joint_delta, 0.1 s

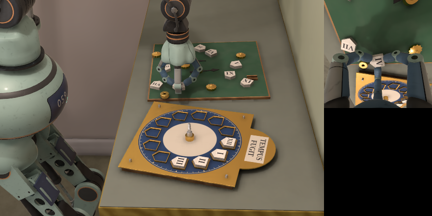R joints -1 29 117 0 28 26, 420 10 26, -1 0 -100, 90 -43 -1, 27, tips 0 -22 132, 19 11 132, -19 10 132. Torso joints 287. Base. Camera 597 -1147 781, -16 80 -57, 99 16 -5

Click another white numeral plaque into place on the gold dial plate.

R500492499500509500485t500506497i491494494m509495495 B500500500
